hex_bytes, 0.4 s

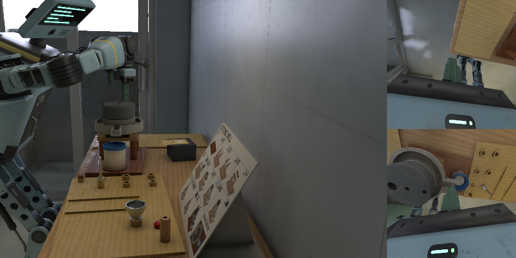R -265 262 1513, -1 100 1, 49 1 -87, 0. L -439 276 2039, 1 100 1, 10 1 -99, 0. Base. Camera 1358, 1 24 97, 100 -3 0

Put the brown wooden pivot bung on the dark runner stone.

8027FC7FF800800800FFD800800800800800800FFF7F35017FC
